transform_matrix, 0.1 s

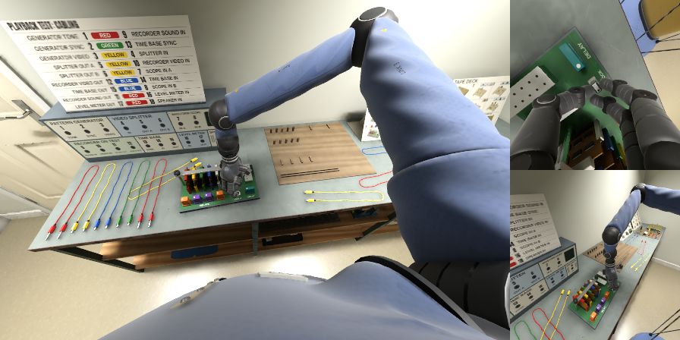R 540 27 57, -15 -1 -99, -81 58 12, 0, tips 0 -14 175, 15 16 178, -15 1 173. Base. Head -7 52. Camera 132 -13 713, 61 -7 -79, -12 -99 0
matrix: -0.572 -0.807 -0.149 0.540 -0.815 0.579 -0.006 0.027 0.091 0.118 -0.989 0.057; gripper: 0.000; thumb: 0.000 -0.014 0.175; index: 0.015 0.016 0.178; middle: -0.015 0.001 0.173
base: 0.000 0.000 0.000
head: -0.122 0.903

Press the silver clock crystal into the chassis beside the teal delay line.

matrix: -0.575 -0.810 -0.115 0.539 -0.815 0.579 -0.009 0.027 0.074 0.089 -0.993 0.062; gripper: 0.004; thumb: 0.000 -0.015 0.174; index: 0.015 0.018 0.178; middle: -0.015 0.003 0.173
